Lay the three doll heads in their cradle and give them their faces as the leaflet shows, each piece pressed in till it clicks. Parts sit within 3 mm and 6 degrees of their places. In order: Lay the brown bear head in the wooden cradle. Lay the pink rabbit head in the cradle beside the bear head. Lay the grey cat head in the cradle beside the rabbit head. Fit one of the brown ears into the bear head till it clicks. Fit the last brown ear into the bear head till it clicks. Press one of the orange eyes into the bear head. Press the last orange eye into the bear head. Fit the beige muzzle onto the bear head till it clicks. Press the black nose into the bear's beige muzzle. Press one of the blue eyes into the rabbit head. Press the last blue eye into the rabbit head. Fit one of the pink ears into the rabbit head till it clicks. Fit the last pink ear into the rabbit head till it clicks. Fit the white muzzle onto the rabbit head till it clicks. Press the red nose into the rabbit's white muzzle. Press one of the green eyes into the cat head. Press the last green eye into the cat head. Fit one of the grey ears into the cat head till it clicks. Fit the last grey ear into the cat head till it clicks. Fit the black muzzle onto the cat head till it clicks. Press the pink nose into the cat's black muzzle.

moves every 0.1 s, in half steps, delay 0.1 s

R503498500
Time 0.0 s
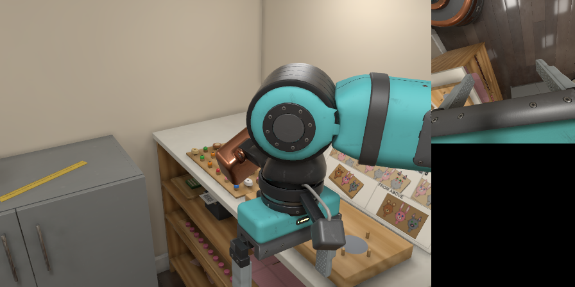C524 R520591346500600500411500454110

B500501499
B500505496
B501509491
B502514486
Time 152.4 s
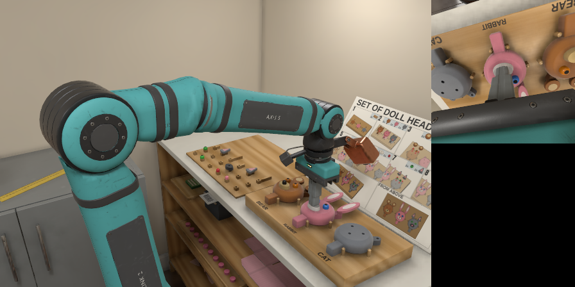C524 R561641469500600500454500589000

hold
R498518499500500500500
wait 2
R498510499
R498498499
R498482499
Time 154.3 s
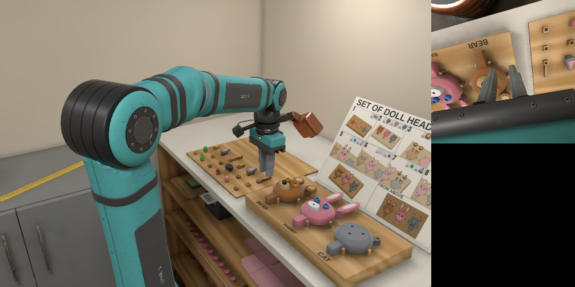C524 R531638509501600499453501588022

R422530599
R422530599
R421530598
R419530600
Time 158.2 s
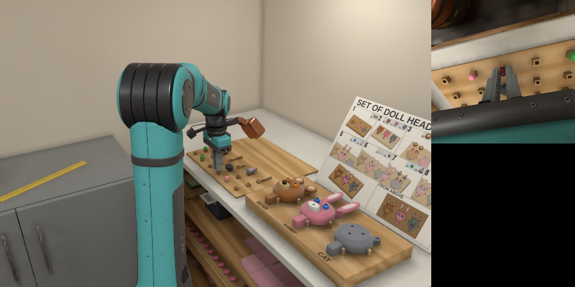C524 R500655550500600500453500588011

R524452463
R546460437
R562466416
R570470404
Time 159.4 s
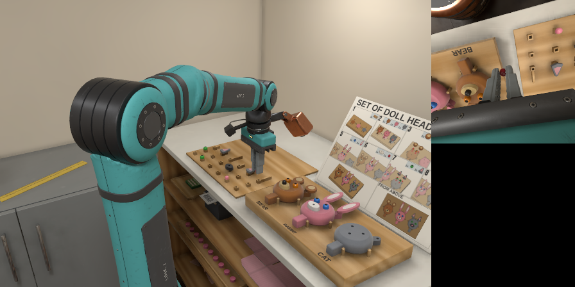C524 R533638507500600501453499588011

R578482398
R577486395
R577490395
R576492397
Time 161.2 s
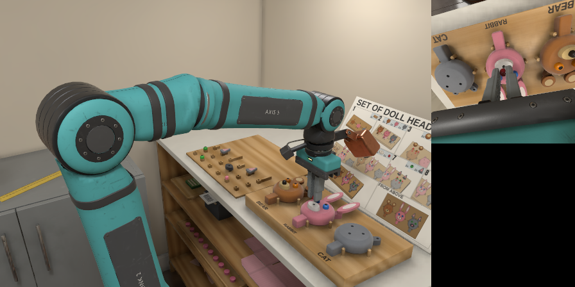C524 R561638469500600500452500588011

R497518500
R498516499
R498514499
R498516499
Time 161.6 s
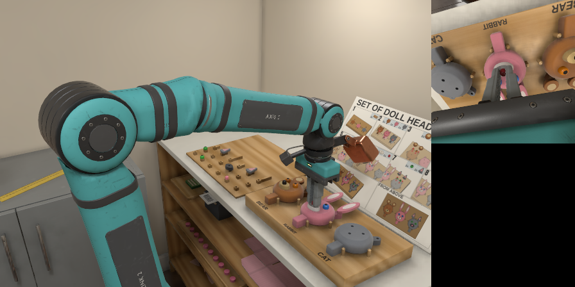C524 R561641469500600500452500588011

R498516499
hold
R500506497
R500500497
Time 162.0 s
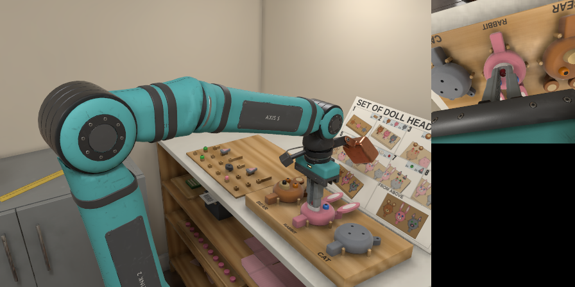C524 R561641469500600500452500588011

R500498497
hold
hold
R498498499500500500510
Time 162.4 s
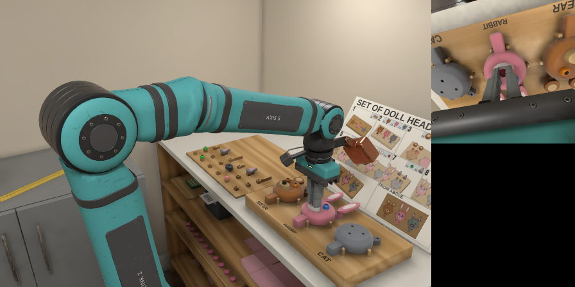C524 R561641469500600500452500588011

R498498499500500500506
hold
hold
R498496499
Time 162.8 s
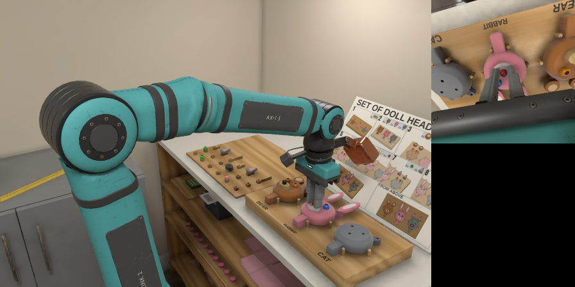C524 R561641469500600500452500588017

R498488499
R498478499
R498468499
R495462503
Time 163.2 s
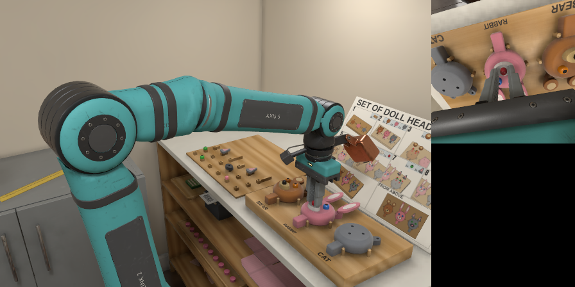C524 R561638469500600500452500588017

R480466523
R463474550500500500509
R443488578
R430498596
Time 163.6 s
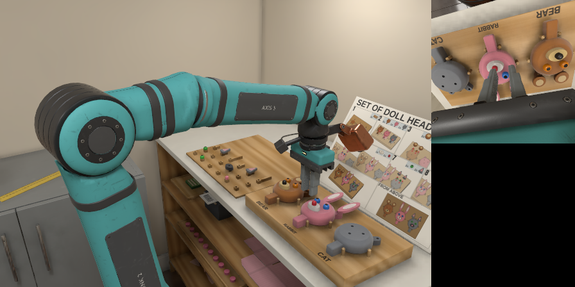C524 R556634477500600500452500588026

R423506605
R422506609
R420508611
R420512611
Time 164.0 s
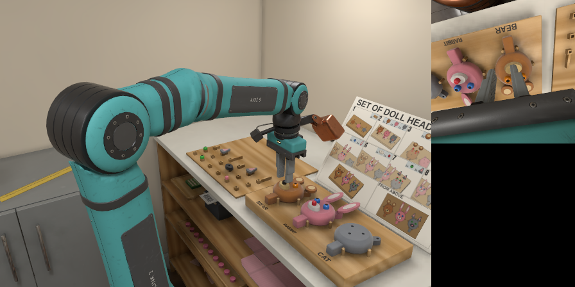C524 R542635496501600499452501588026

R419516609
R420518608
R420520608
R420520608502502501500
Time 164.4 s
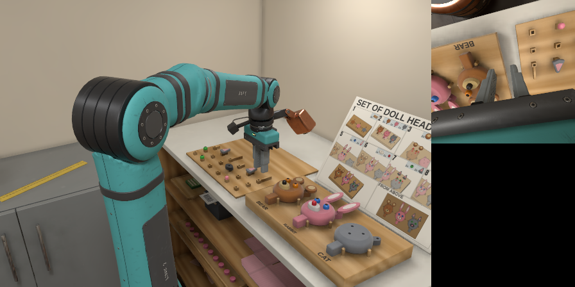C524 R528638516501600499452501588026

R422522609
R422522609
R422522609
R421520606
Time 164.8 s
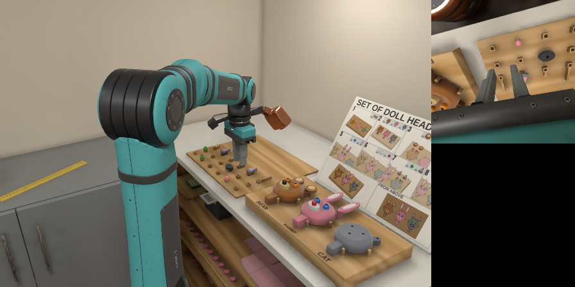C524 R514642536501600499453501588026

R421520606
R421522606
R422522609
R423522608
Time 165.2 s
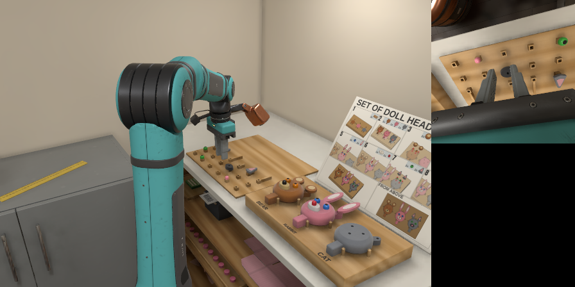C524 R500646556501600499453501588026

R425520605
R430520596
R446522572
R465522547
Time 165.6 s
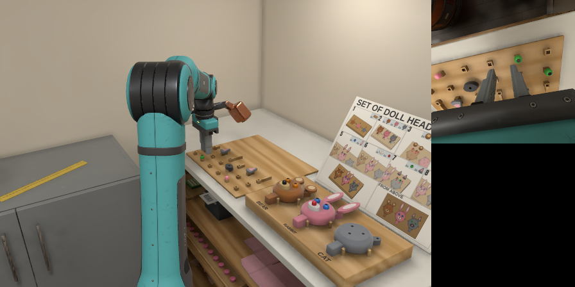C524 R488651574501600499453501588026

R483514523
hold
hold
hold
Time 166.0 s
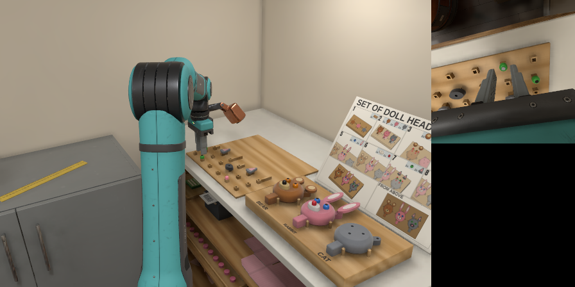C524 R486653577500600500453500588026

R500508497
R500518497
R500526497
R498526499
R498516499
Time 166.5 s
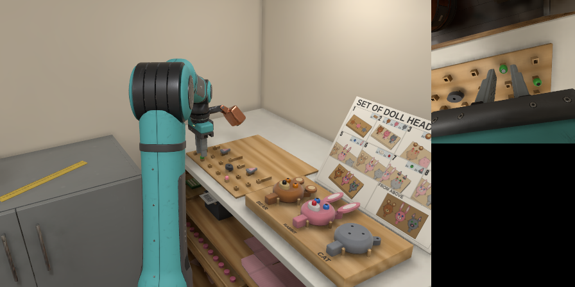C524 R486656577500600500453500588026

hold
hold
hold
R500496497500502500493
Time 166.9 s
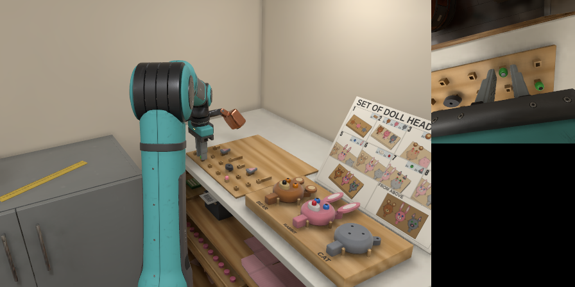C524 R486658577500600500453500588026

hold
R500498497500500500493
R498498499
R498498499500500500494
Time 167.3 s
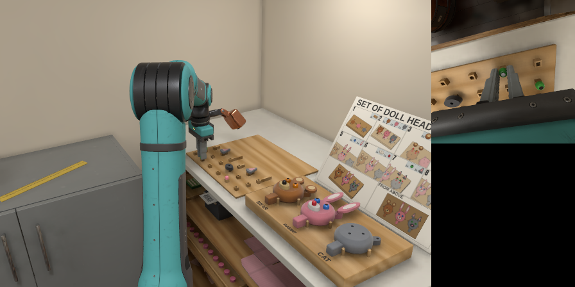C524 R486658577500600500453500589015

hold
R498490499500500500494
R498480499500500500504
R500468497
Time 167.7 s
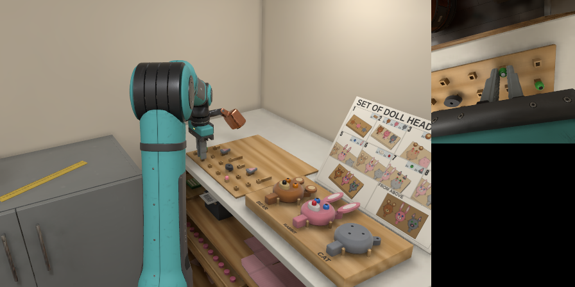C524 R486657577500600500454500589014

R500456497
R509452484
R526454461
R546462431
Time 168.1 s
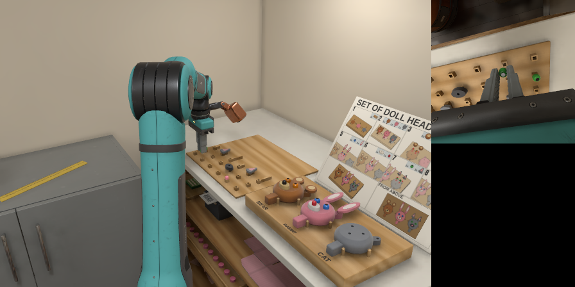C524 R488650574500600500454500589014

R563468409
R573472397
R576476391
R577476389
